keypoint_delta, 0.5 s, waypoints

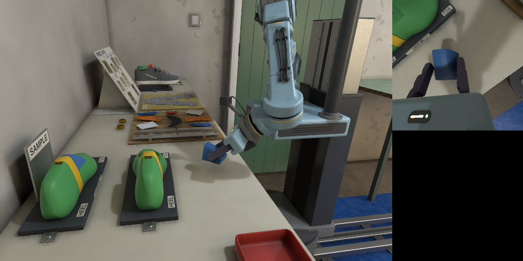R 63 284 616, -72 64 27, 35 0 94, 49. Camera 1162, 0 36 93, 100 -1 0

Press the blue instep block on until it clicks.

R445470528530500402455499389
